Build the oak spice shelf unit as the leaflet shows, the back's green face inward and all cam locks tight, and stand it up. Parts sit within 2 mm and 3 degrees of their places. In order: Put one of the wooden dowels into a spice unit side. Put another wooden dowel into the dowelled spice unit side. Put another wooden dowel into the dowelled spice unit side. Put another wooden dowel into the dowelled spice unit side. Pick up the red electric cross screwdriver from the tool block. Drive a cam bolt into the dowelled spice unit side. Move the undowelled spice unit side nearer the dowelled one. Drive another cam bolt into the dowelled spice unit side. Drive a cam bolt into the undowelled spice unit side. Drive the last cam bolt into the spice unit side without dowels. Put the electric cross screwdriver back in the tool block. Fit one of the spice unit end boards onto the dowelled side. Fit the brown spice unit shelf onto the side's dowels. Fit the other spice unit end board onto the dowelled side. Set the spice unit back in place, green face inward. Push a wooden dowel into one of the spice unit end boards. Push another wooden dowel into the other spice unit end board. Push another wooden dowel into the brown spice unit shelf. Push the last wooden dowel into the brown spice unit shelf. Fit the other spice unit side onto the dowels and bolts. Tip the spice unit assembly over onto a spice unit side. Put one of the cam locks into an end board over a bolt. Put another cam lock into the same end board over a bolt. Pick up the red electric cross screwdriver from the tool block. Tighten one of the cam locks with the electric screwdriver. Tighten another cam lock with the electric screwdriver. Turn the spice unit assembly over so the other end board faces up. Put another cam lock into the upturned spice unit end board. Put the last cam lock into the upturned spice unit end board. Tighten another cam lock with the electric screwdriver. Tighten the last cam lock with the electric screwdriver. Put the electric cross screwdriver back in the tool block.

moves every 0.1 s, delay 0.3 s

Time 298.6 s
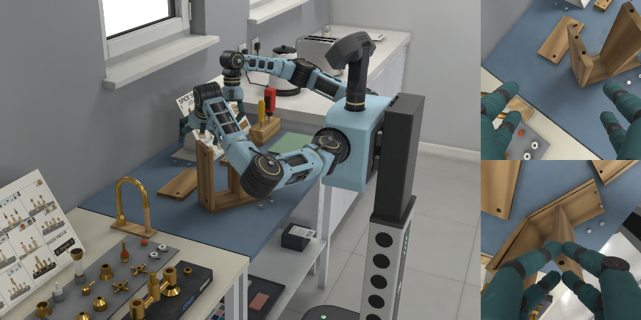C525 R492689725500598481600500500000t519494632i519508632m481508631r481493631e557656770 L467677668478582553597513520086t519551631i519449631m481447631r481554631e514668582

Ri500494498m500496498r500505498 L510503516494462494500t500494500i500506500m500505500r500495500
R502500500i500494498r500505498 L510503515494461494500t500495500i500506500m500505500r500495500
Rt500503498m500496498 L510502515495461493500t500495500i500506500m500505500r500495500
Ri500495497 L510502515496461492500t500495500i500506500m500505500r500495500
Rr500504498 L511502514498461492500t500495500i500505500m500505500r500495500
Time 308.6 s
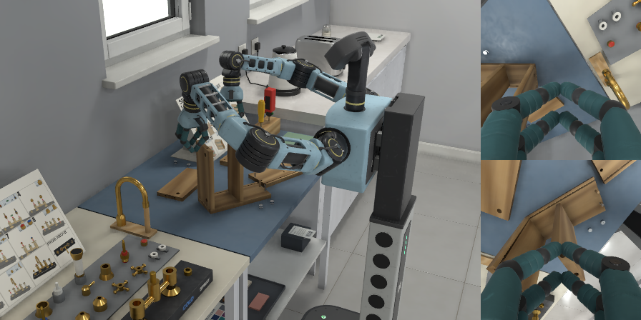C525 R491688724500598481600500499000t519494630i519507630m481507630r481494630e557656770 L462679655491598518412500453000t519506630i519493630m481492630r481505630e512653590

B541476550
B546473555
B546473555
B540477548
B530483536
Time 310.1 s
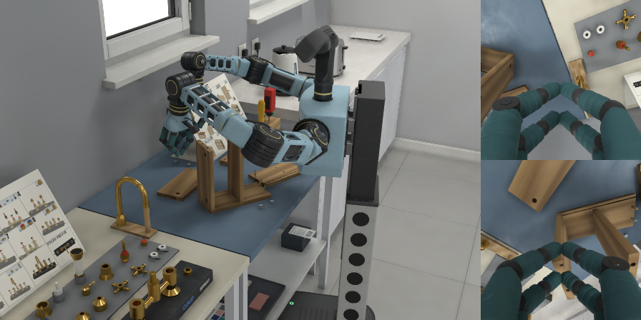C525 R461689722505598481597500524000t519494630i519507630m481507630r481494630e513657782 L450679647487598515427500432000t519506630i519493630m481492631r481505630e516653597

Lr500497499
Lt500498499
Li500504498
R501501501t500501500i500497499m500497499r500503500
R500506504501503500500t500487505i500511504m500512504r500488505
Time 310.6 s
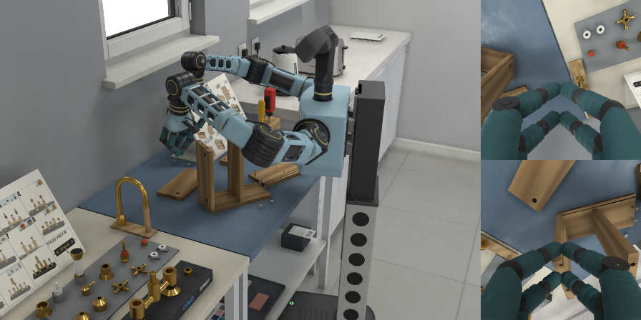C525 R461689722504598481597500524000t519494630i519507631m481507630r481494630e513656783 L450679647487598515427500432000t519506630i519492631m481492631r481505630e516653597

R497515507502507500500t500461506i500540506m500539506r500460506
R492528513503512500500t500445501i500557501m500557501r500443501
R487540518505517499500t500451496i500550497m500550497r500450497
R483551523506521499500t500472494m500530494
R482557525507524499500m500513496r500487496
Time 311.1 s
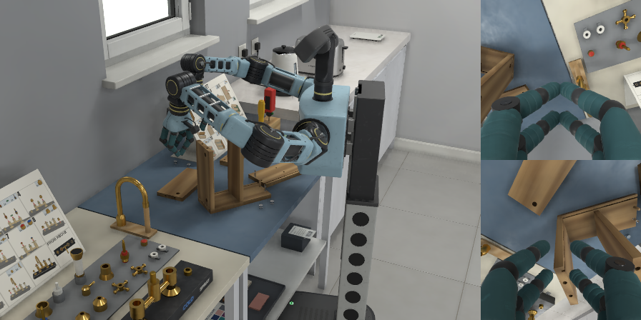C525 R460692723504598482598500520040t519471637i519527636m481526636r481474636e513657783 L451679647486598515427500432000t519506630i519493630m481492631r481505630e516653597

R481560526507525500500i500504498
R481561527508525500500
R481561527508525500500
R482559525507524500500t500501500i500499500
R486553520506520500500m500499500
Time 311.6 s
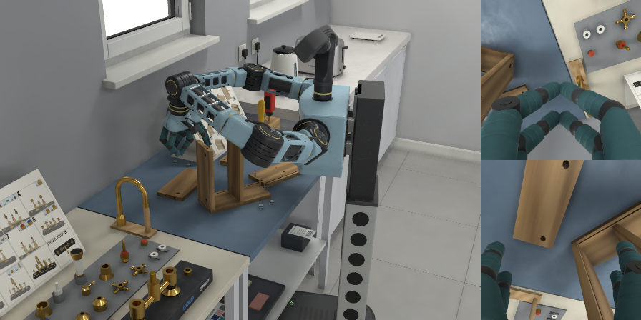C525 R452714733501600490599498488112t519433631i519567632m481566631r481434632e512665786 L450679647487598515427500432000t519506630i519493630m481492631r481505630e516653597

R490546514504514501500
R495536508
R499527504501503501500 Li500503499
R501516502
hold
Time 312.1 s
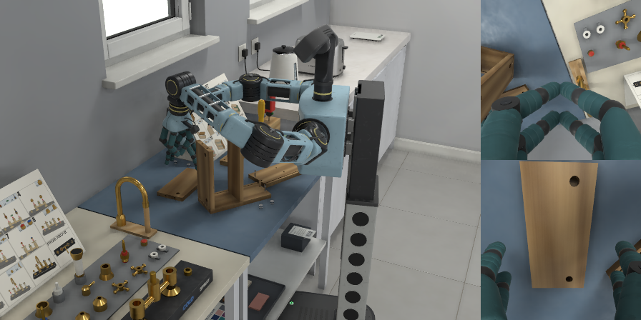C525 R445738741501600499591499459112t519434631i519566632m481566631r481434631e510675783 L450679647487598515427500432000t519506630i519493630m481492631r481505630e516653597

hold
Lr500496498
hold
hold
R502506500
R502513500 Lr500497499
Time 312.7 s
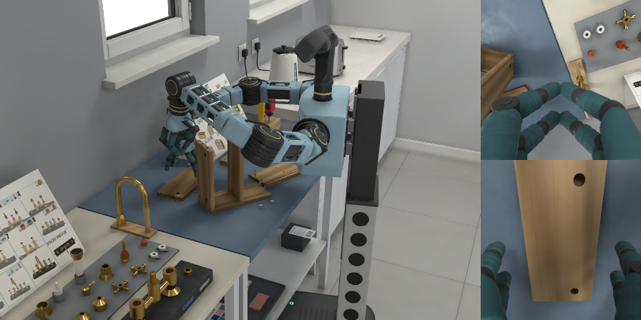C525 R445743742500600500591500458112t519434631i519566632m481566631r481434631e510678783 L450679647487598515427500432000t519506630i519492630m481492631r481505630e516653597

R502521500
R501525500
R502524500
R501520500
R502516500
R502513500
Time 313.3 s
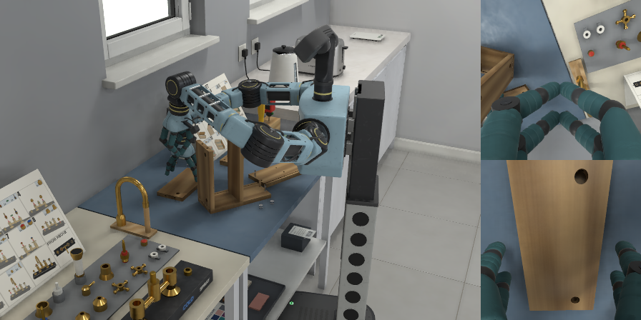C525 R445749742500600500591499458112t519434631i519566632m481566631r481434631e510681782 L450679647487598515427500432000t519506630i519492630m481492631r481505630e516653597

R501509501
R501504501
hold
hold
hold
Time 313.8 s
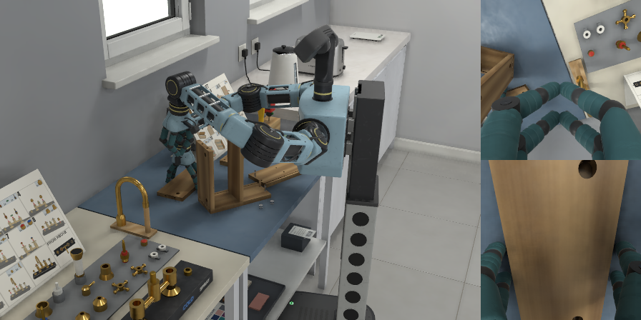C525 R445756741500600500591500458112t519434631i519566632m481566631r481434631e510685780 L450679647487598515427500432000t519506630i519492630m481492631r481505630e516653597

hold
Rt500505500i500496500m500496500r500505500 Lt500501500i500501499m500502499r500499499
Lt500509501i500493500m500494500r500507500
Rm500496500 Lt500518501i500484501m500486501r500517501
Rt499500500i500501500m500499500r500500499 Lt500519501i500482501m500484501r500519501
Rt500513503i500481504m500481504r500519504 Lt500512500
Rt500527504i500459504m500460504r500540504 Li500494500r500507500
Rt500538502i500444498m500444498r500556498
